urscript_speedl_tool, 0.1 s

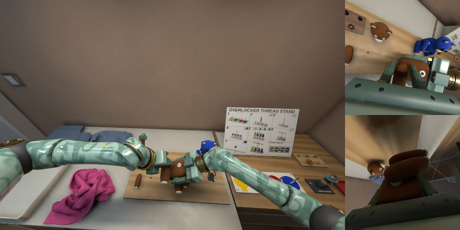R 8 515 248, -82 58 4, -5 0 -100, 74. L -34 469 258, 41 85 32, 91 -42 -4, 41. Base. Camera 657, 0 62 79, 100 0 0

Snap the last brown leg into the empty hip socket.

speedl(in_tool([0.000, 0.000, 0.000, 0.00, 0.00, 0.00]), a=5) # right
rq_move(105) # right
speedl(in_tool([0.001, -0.001, -0.009, 0.00, 0.00, 0.00]), a=5) # left
rq_move(160) # left
set_base([0.000, 0.000, 0.00])
